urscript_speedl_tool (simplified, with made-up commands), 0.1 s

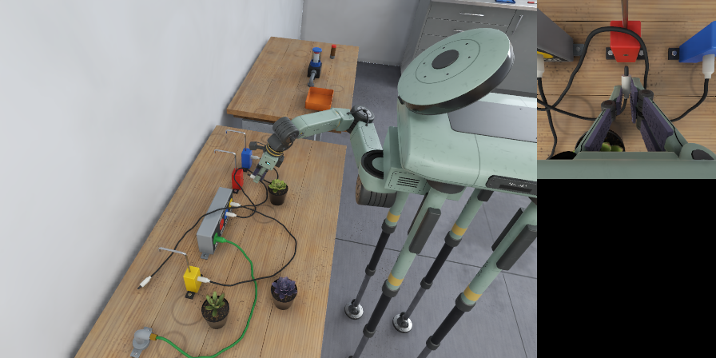R -17 907 992, -37 93 8, 23 1 97, 12. Base. Camera 975, 2 68 73, 100 -2 0

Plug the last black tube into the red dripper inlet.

speedl(in_tool([0.000, -0.003, 0.014, -0.21, -0.18, -0.04]), a=5)
rq_move(254)
set_base([0.000, 0.000, 0.00])
